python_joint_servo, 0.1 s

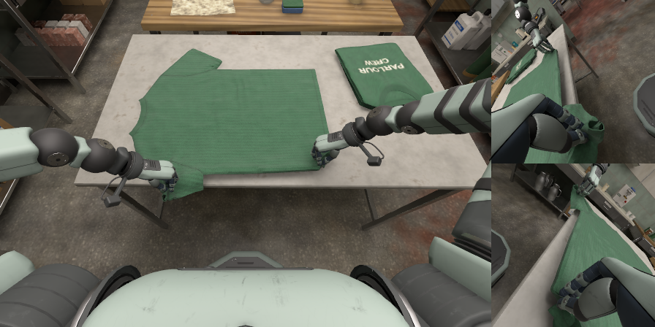R joints 123 33 5 102 -14 -31 -92, 438 -225 49, -14 0 -99, 23 97 -3, 0, tips 12 28 105, 18 39 105, 4 42 106, -11 39 102. L joints 129 65 27 128 28 -11 -101, 345 209 69, -13 1 -99, -36 93 6, 0, tips 12 -31 105, 18 -43 106, 3 -42 106, -10 -39 103. Torso joints 747. Base. Head 0 62. Camera 118 0 641, 47 0 -88, 0 -100 0
right.servo_j([2.145, 0.581, 0.080, 1.772, -0.243, -0.538, -1.614])
right.gripper.move(0.000)
right.move_thumb(0.012, 0.028, 0.105)
right.move_index(0.018, 0.039, 0.105)
right.move_middle(0.004, 0.042, 0.106)
right.move_ring(-0.011, 0.039, 0.102)
left.servo_j([2.250, 1.137, 0.468, 2.242, 0.493, -0.183, -1.762])
left.gripper.move(0.000)
left.move_thumb(0.012, -0.031, 0.105)
left.move_index(0.018, -0.043, 0.106)
left.move_middle(0.003, -0.042, 0.106)
left.move_ring(-0.010, -0.039, 0.103)
torso.move(0.747)
base.move(0.000, 0.000, 0.000)
head.move(-0.002, 1.082)

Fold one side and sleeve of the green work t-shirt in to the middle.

right.servo_j([2.177, 0.588, 0.048, 1.834, -0.239, -0.522, -1.635])
right.move_thumb(0.019, 0.068, 0.081)
right.move_index(0.014, 0.017, 0.091)
right.move_middle(0.004, 0.030, 0.098)
right.move_ring(-0.010, 0.038, 0.103)
left.servo_j([2.289, 1.178, 0.440, 2.293, 0.525, -0.170, -1.772])
left.move_thumb(0.018, -0.072, 0.079)
left.move_index(0.014, -0.019, 0.092)
left.move_middle(0.004, -0.029, 0.099)
left.move_ring(-0.010, -0.039, 0.102)
head.move(-0.002, 1.080)
